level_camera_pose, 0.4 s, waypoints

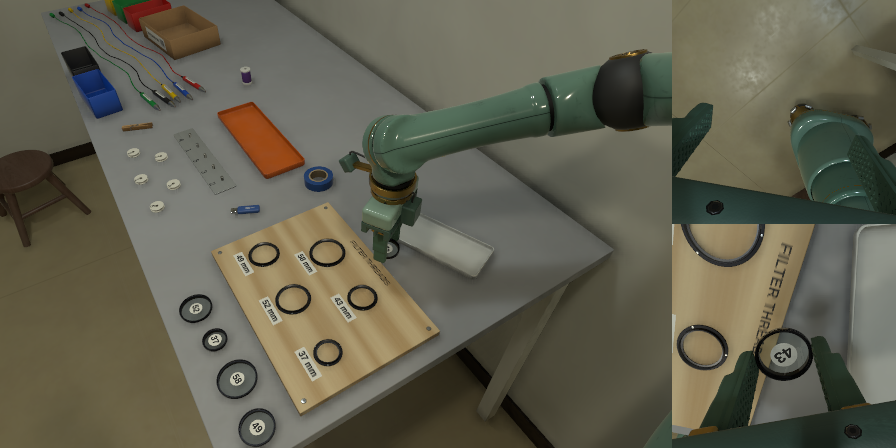R 77 591 527, 0 100 1, 48 -1 88, 44. L -242 401 -153, 0 100 0, 39 0 92, 110. Camera 658, -1 72 70, 100 2 0
R519648382500600501548499588044 L439600212500600500539500592110

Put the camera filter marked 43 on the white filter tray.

R531653401501600501598499518040
